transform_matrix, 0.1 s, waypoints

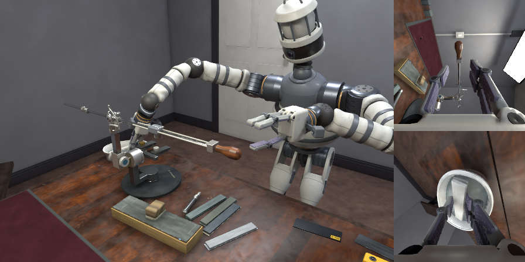R 529 -517 49, 9 -48 -87, 45 80 -40, 24. L 622 111 285, 95 -31 0, 0 -1 100, 46. Camera 1188 401 555, -70 -60 -38, -64 77 -3
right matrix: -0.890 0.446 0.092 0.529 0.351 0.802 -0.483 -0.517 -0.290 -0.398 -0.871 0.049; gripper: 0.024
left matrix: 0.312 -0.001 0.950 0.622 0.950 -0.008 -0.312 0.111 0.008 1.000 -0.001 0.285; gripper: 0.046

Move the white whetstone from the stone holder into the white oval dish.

right matrix: -0.890 0.446 0.093 0.529 0.351 0.802 -0.483 -0.517 -0.291 -0.397 -0.870 0.041; gripper: 0.000
left matrix: 0.304 -0.001 0.953 0.622 0.953 -0.011 -0.304 0.111 0.011 1.000 -0.002 0.286
